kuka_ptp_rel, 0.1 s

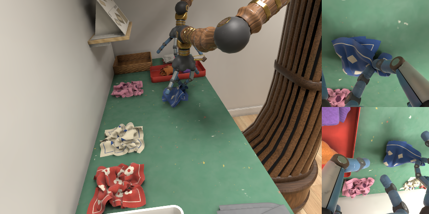R joints 74 86 -119 123 72 -48 -8, 544 -289 190, 17 30 -94, 46 82 35, 40, tips 0 -30 179, 146 0 157, 0 30 179, -146 0 157. L joints 26 63 -106 103 56 -79 39, 557 -38 104, 6 -6 -100, -71 70 -8, 0, tips 0 4 175, 146 0 157, 0 -15 175, -144 0 159. Torso joints 478. Base. Camera 706 1048 644, -1 -85 -52, -99 7 -10

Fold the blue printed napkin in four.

R: PTP_REL {A1 0.04, A2 -0.01, A3 -0.04, A4 -0.04, A5 0.01, A6 0.04, A7 -0.09}
R: GRIP(40.2)
L: PTP_REL {A1 0.60, A2 0.62, A3 0.34, A4 1.16, A5 0.57, A6 -0.64, A7 0.17}
